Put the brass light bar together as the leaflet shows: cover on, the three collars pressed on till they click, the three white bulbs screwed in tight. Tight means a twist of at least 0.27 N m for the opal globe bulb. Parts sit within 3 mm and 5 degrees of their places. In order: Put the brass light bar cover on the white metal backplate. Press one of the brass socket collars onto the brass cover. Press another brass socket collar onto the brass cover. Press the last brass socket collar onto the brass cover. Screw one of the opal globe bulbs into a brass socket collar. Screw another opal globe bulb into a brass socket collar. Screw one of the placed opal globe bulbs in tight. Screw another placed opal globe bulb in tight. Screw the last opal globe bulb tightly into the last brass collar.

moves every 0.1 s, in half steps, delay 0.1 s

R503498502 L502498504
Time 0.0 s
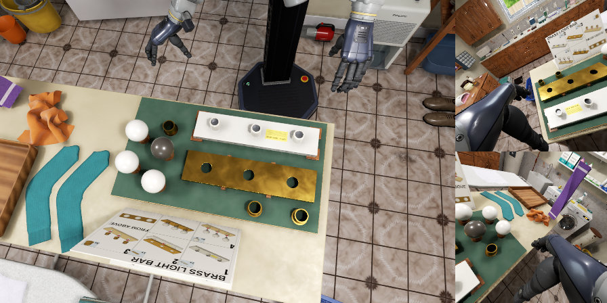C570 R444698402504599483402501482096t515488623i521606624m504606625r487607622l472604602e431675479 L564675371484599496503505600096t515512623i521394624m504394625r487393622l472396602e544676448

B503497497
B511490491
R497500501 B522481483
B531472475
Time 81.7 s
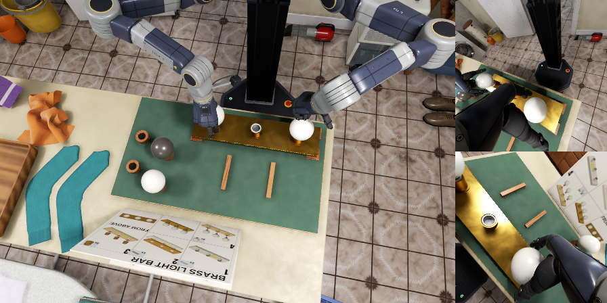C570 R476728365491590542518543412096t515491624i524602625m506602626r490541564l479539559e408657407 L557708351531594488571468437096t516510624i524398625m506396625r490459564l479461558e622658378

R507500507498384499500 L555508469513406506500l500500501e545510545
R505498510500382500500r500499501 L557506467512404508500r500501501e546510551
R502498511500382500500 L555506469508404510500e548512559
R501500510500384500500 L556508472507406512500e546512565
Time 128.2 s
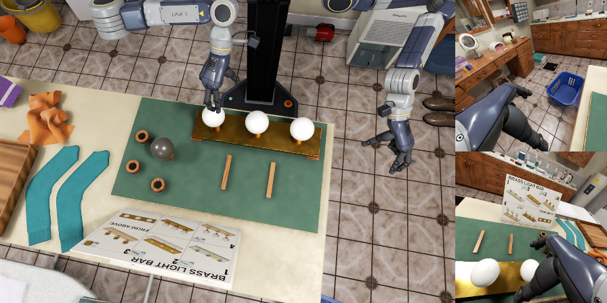C570 R489697367522597490442505419096t515489623i524602625m506605626r490540566l479539560e416650399 L606722324468591473435500576096t515511624i524398626m506396625r490460566l479461560e649669425

hold
hold
hold
hold
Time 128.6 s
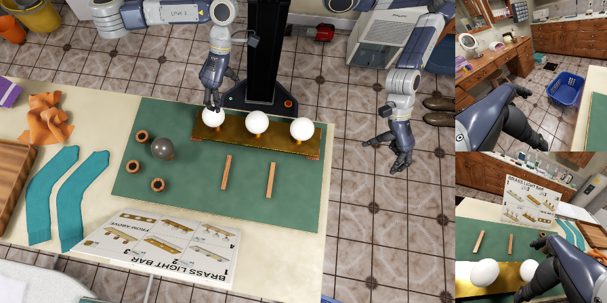C570 R489696367522597490442505418096t515489623i524602625m506605626r490540566l479539560e415650400 L607722324467591473435499576096t515511624i524398626m506396625r490460566l479461560e649669425

R498500503
hold
hold
hold
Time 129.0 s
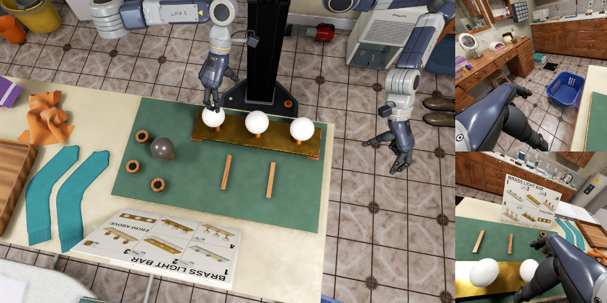C570 R489697367522597490442505419096t515489623i524602625m506605626r490540566l479539560e415650400 L607722324468591473435499576096t515511624i524398626m506396625r490460566l479461560e649669425

hold
hold
hold
hold
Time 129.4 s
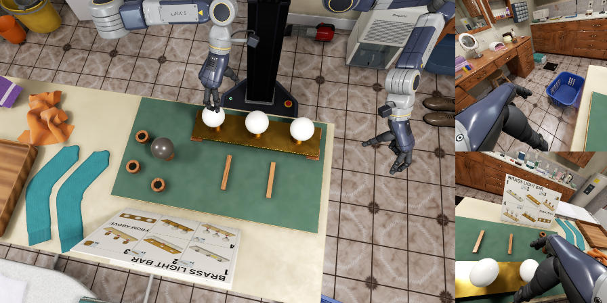C570 R489697367522597490442505419096t515489623i524602625m506605626r490540566l479539560e415650400 L607722324468591473435499576096t515511624i524398626m506396625r490460566l479461560e649669425

done
